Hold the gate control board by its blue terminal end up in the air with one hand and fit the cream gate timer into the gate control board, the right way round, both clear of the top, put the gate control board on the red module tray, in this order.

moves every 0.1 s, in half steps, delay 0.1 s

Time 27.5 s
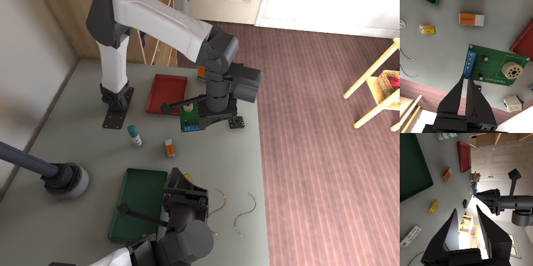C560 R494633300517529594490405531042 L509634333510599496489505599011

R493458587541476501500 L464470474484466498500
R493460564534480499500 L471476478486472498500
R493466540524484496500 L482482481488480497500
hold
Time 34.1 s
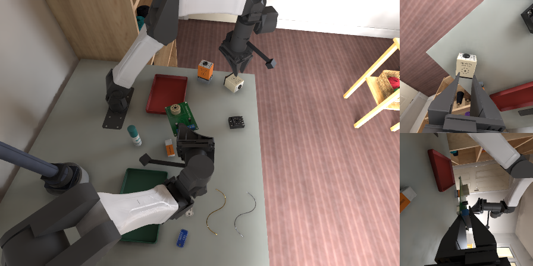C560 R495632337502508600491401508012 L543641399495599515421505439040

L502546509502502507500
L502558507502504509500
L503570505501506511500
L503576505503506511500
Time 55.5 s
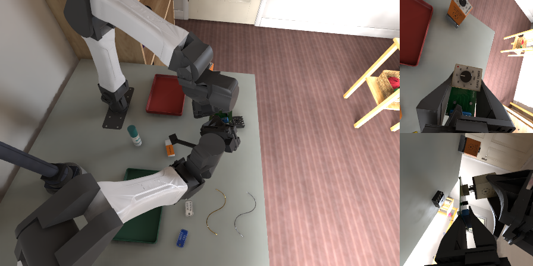C560 R522633345546513588460415534012 L519625363536583543592461498050

R505466518512500493500 L507528489495502503500
R506470516
R506470516512500495500 L506528491
hold
hold
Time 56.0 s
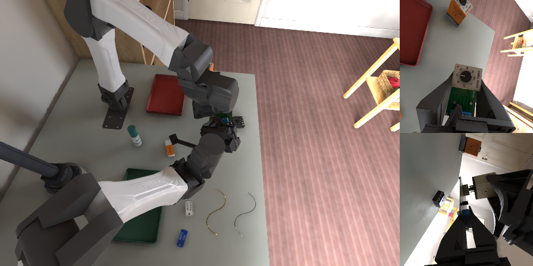C560 R523634345546514587461415534012 L519626363536583543592461498050

R500456523515498492500 L508514494492504500500
R495444528520494489500 L509506496491506495500
R490434530522492487500 L514514495490506497500
R487426532 L518522495492504500500
R485422531525490486500 L522520494
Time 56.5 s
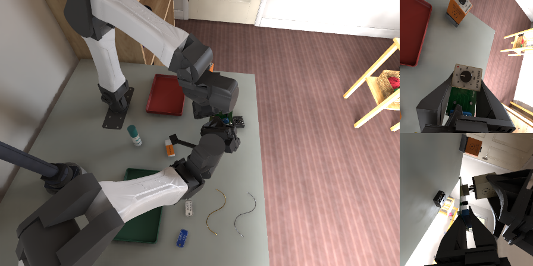C560 R523634345547514587461415535012 L519626363537583542592461497050

L523516492
R485418533 L520520489490504499500
R487414534525490484500 L517526484489504501500
R489414532525492484500 L512530480489504503500
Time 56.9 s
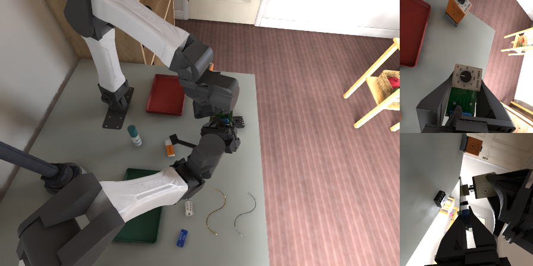C560 R523634345547514587461415535012 L520627364536583542592461496050

R492418531525494484500 L508534479488504505500
R500442525518496488500 L507530483491502504500
R504466518512500493500 L508526488493502502500
R506470516510500492500
R506470516
L507526489
hold
R504468518 L507524489
R502456523515498490500 L506510487487504501500
R499442527520498489500 L507498483484504498500
R498430531523496485500 L505506474484504500500
R496420532525494484500 L503514468483504502500
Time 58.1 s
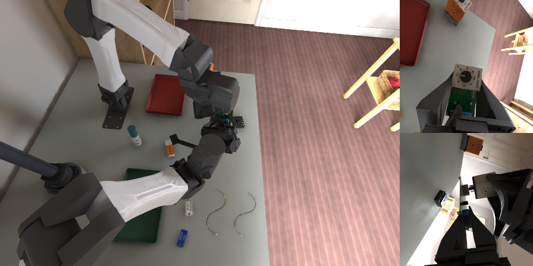C560 R523635345548515587462415535012 L520627363537584541592461496050

R493418533 L501520467484502504500
L502522469486502505500
R493416533 L505524472487502503500
R491416535525492484500 L511524474488500499500
R489418532 L512524478492500500500
R492426531523492485500 L510524484494500498500
R498448524517496490500 L508524486
R505470518512500493500 L506526487496500501500
R508474517510502494500 L506526487
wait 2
R505472518
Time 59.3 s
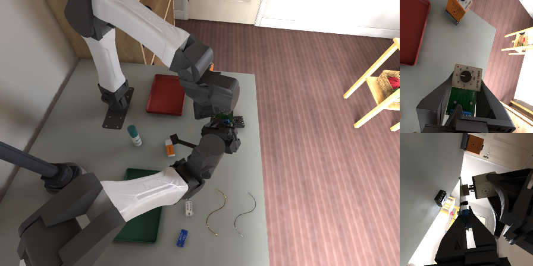C560 R524635345548515586462415536012 L520627363537584541592461497050

R503470519512498493500 L503522488
R498460524515496492500 L505512489492502498500
R492450529517494490500 L508502488488506497500
R487442534520492489500 L510510480488506497500
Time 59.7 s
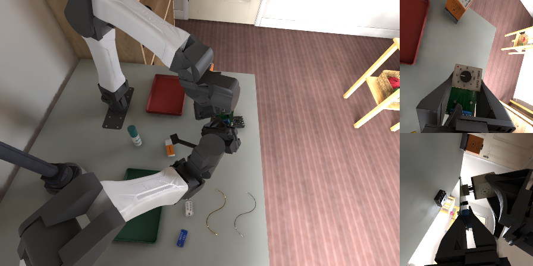C560 R524635345548514586462414535012 L520628362537584540592461497050

R484436537522490487500 L514518471486506498500
R482436537 L516520463
L519518460485504496500
R484432535 L516520463
R487426534523492485500 L513522468488502499500
R492424531523494483500 L509524475492502500500
R497426526523496485500 L505526483493500502500
R503450519518498488500 L504526485495500503500
R507474514510502492500
R507480512510502494500 L502526484
L502524484496500501500
hold
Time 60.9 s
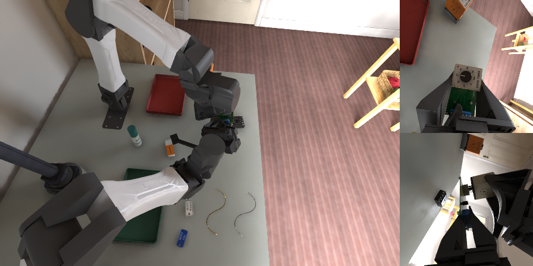C560 R524635345548515586462414536012 L520628362537584540592461497050

R507476514
L504524486496502501509
L503524488498500499509
L506522491500500500509
L506512493494502498509
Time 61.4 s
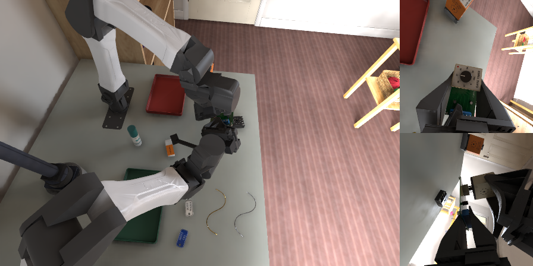C560 R524636345549515586463414536012 L520628362537584540592461497050

L507502498488506497509
L507500496480510497509
L508502494468514497509
L507502489455520498509
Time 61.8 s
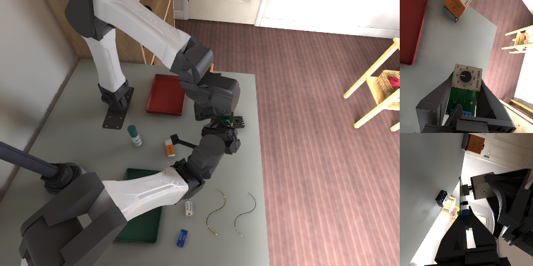C560 R524636345549515586463414536012 L521629363537584538592461496051

L507502483445524498509
L506504479438530498509
L506504471432534498500
L505504466430538498500
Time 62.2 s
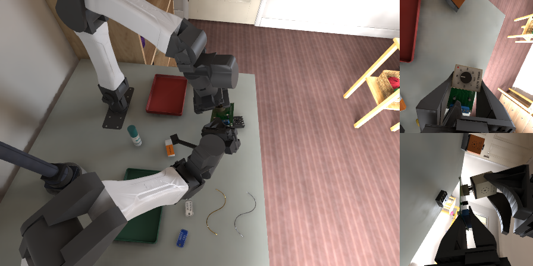C560 R524636345549515586463414536012 L521629364540590518591460499051

L502504463430540500500
L492508461429540504500
L484512460427538509509
L485518457427538511500
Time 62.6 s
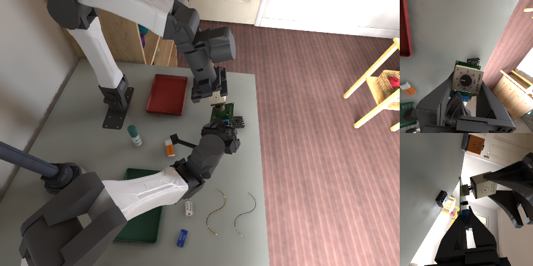C560 R524636345549515586463414536012 L522629364540591487591460498051

L490520454427538511509
L492516454433534509509
L496510453440532507509
L495504455449526505500
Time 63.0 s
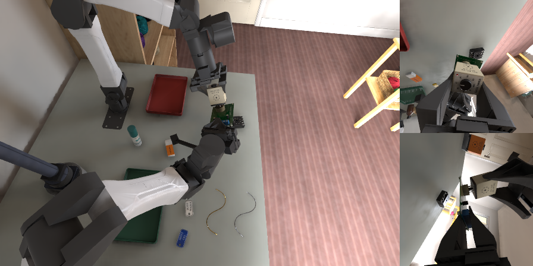C560 R524637345549516586464414537012 L522631363535584460592460498051

L495498457458522503500
L494492461
hold
hold
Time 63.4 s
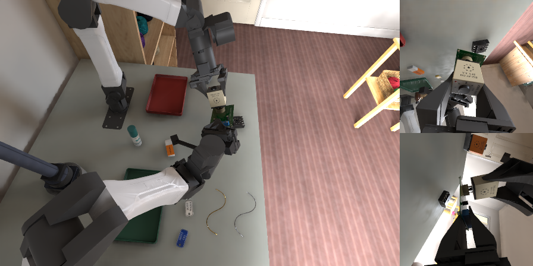C560 R524638345549517586464414537012 L522631361532577445592460497051

hold
hold
hold
R487424517521492483500 L498496493494502498490
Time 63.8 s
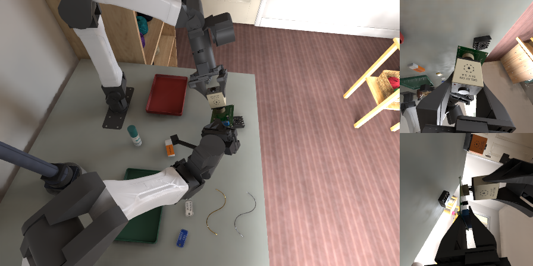C560 R524637345549517586464414537012 L522631359531576443592460496050

R471390521527484478500 L494496498497500495500
R458362526533478471500 L482494499497502497500
R447340527538472467500 L467490499496502499500
R439328527539470463500 L459480499495502497500
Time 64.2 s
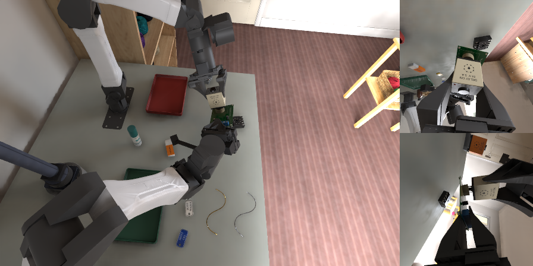C560 R523637345548516586463414536012 L521631360531576443591460496050

R435324526539470463500 L454472500493502496500
R436328522537470464500 L456470501491502495500
R441342519534474468500 L461472500491502495500
R453372514526480474500 L467480499493502496500
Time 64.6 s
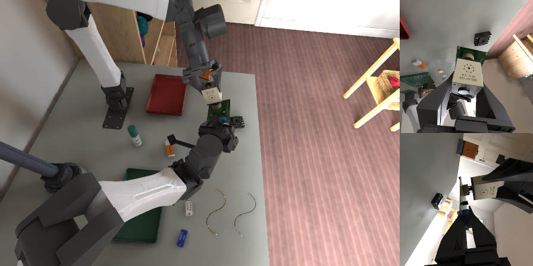C560 R520632345544510589458414530012 L517626360535573442590456498050

R462402509520484479500 L472488497
R467414508517486482500 L478494498496502499500
L482498497
hold
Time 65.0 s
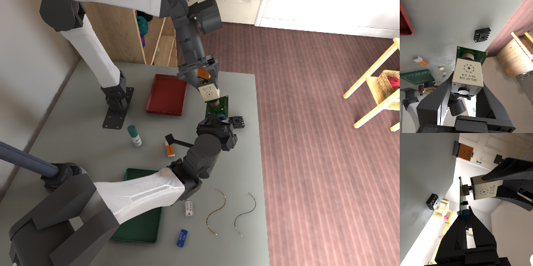C560 R519630345542508590456415528012 L515623361536572441589454499050

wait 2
R466388520527484478500 L496522501497504503500
R450352530537476471500 L505544503496504507500
R411274538558460455500 L505560505494506513500
R366194543577444438500 L505576505493508519500
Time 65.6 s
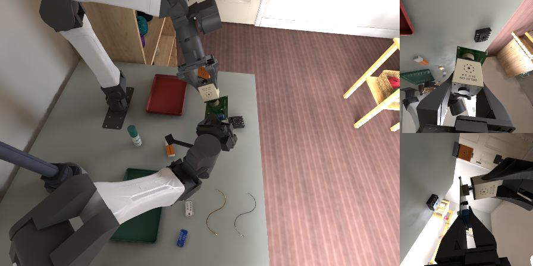C560 R519630345542508591456415528012 L515624361536571440589454499050

R332142540591432425500 L505584512492512521500
R306104537602424416500 L504586516495512519500
R302094536604422412500 L494578515505504514500
R302094534 L485574510514496508500
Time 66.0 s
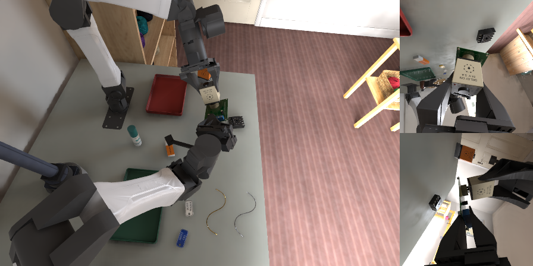C560 R518630346541509591457414528013 L516628361531568434591458499050

L486572505523494514500
L493572502525496523500
L509566505522504527500
L518562511512510524500
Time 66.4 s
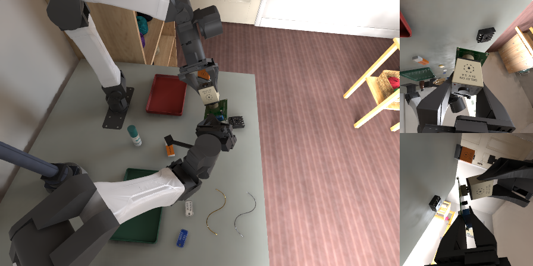C560 R518630346540509591456414527013 L515628360533568435590456500050

L512558516505510512500
L503558519504508501500
L489564518507500498500
L478572511514492502500
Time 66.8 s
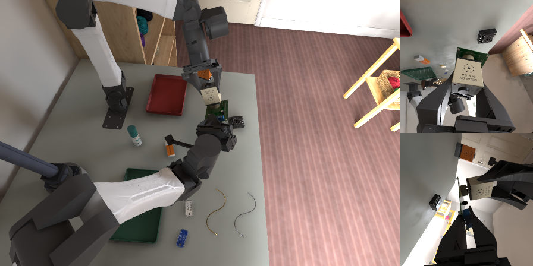C560 R518630346541508591456414528013 L517628360529569434591459497050

R303098532 L484572506522492512500
L493572502524496525500
L509568505519504528500
L518564509512510526500
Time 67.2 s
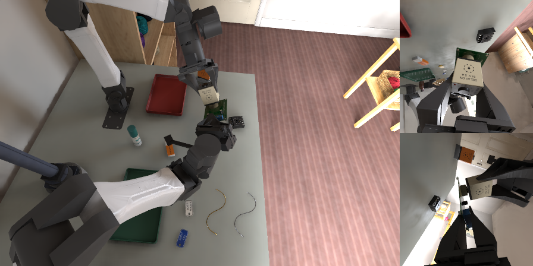C560 R517629346540508591456414527013 L515628360534568435589455500050

L512558516505512514500
L504558518504508501500
L488564515507500498500
L478570511516492502500
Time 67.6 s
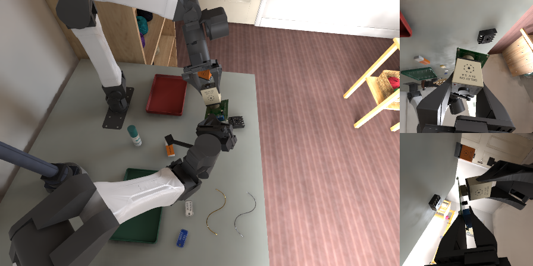C560 R518629346541508591456414528013 L517628360529569434591459497050

L482572505521492514500
L493572502524494525500
L509568505519504528500
L518564509512510524500
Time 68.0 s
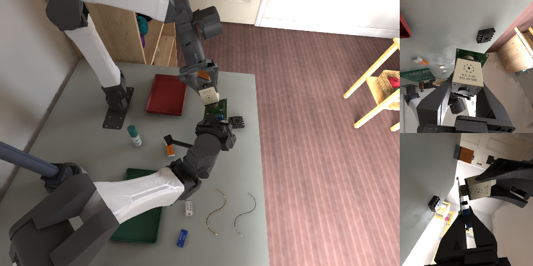C560 R517629346540508591456414527013 L515629360534568435590456500050

L512558516505512514500
R313116532598426414500 L503554519504508501500
R358190536578440432500 L492542514507498498500
R413280537556460453500 L490522508515492498500
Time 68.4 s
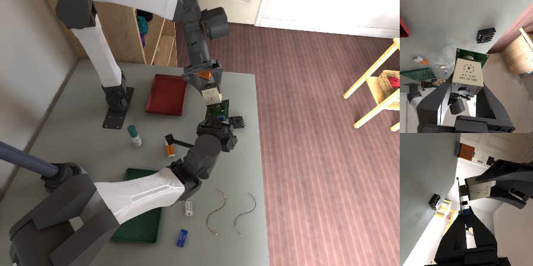C560 R518629346542508591457414527013 L518628360529569434591459497050

R461382521530480475500 L493500504519488493500
R501472502506500491500 L499480504517488490500
R515510492496506499500 L503478503515490490500
R520524487493508502500 L505480505511494490500
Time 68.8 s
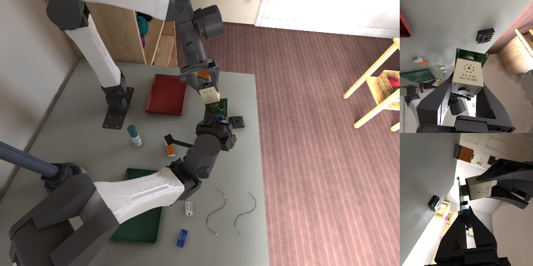C560 R518630346541509591457414528013 L516627360534570437590455499050

R514508493498506499500 L505486505
R506486500503502495500 L507492506
R499480504
hold
R501480504
R503480503503500495500
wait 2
R503484503503500497528 L503492505506498493500
R503488503 L501492504
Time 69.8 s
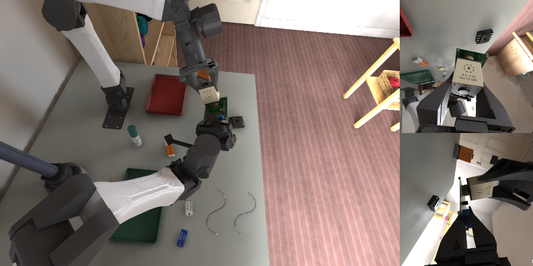C560 R519631345542510590458414529012 L516626360535571439589455499050

hold
R502488501 L499492502503498495500
R498478493505500495500 L502494501499502498500
R495468482506498491500 L501496502496502501500
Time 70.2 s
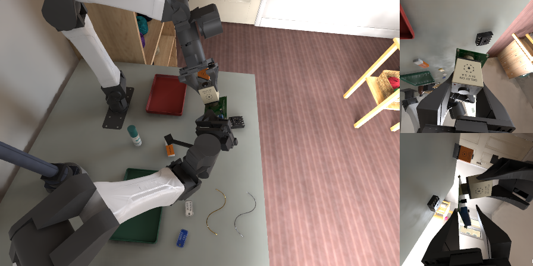C560 R519631345542510590458414529040 L515627361535572440590456499050

R487464470505496489500 L500492508493498502500
R483464456501496488500 L493488517492490506500
R483460448493494488500 L479486532492472512500
R488452445488492484500 L463484544493454519500
